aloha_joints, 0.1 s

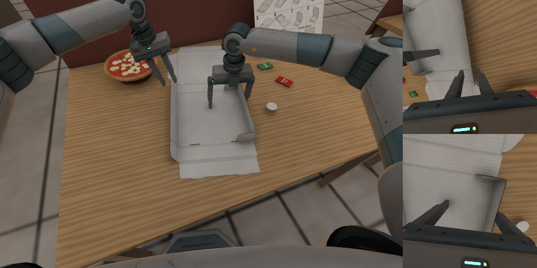R joints 83 32 -90 93 -96 87 62, 640 -163 15, 0 -1 -100, -1 -100 1, 127. L joints 88 22 -88 73 98 -79 49, 718 61 85, -1 -27 -96, 2 96 -27, 37. Torso joints 632. Base. Head -6 54. Camera 125 -8 546, 58 -6 -82, -10 -100 0
[1.532, 0.389, -1.530, 1.273, 1.712, -1.376, 0.850, 0.29, 1.449, 0.560, -1.577, 1.625, -1.684, 1.511, 1.078, 0.99, 0.632, 0.000, 0.000, 0.000, -0.098, 0.951]

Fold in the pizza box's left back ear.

[1.540, 0.286, -1.556, 0.990, 1.680, -1.446, 0.683, 0.26, 1.446, 0.535, -1.603, 1.610, -1.707, 1.526, 1.096, 1.00, 0.631, 0.000, 0.000, 0.000, -0.097, 0.950]
